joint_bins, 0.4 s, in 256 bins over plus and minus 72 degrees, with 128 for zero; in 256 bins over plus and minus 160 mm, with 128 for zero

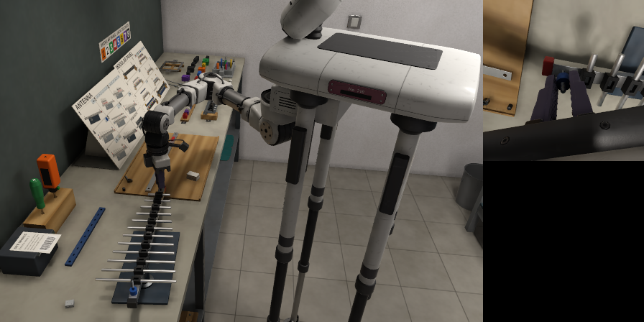R joints 25 93 -86 126 95 -91 48, 548 240 123, 0 1 -100, -80 60 1, 16. Torso joints 684. Base. Camera -182 1115 917, 38 -76 -53, -88 -47 4

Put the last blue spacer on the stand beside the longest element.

128 127 126 128 126 129 128 0 128 128 128 128
